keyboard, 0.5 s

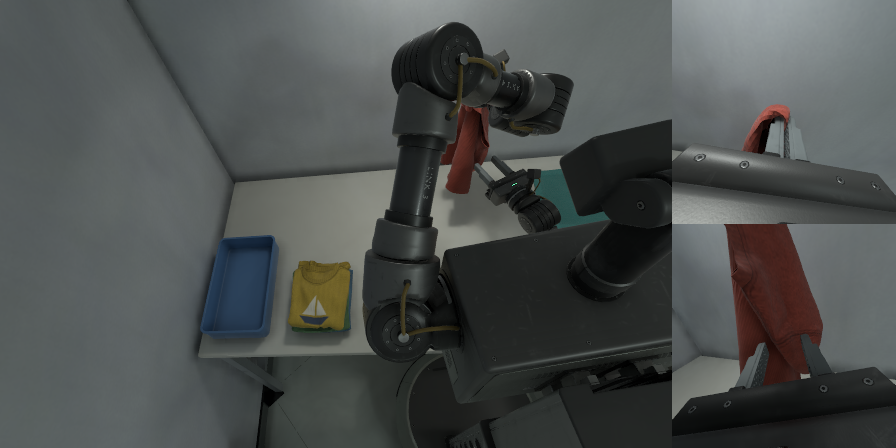R 312 825 712, -41 0 91, 91 0 41, 46. L 278 572 767, 2 26 96, 100 0 -2, 4. Base. Camera 1074, -12 83 55, 99 14 0

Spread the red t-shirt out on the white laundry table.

R> a11 w22 x10
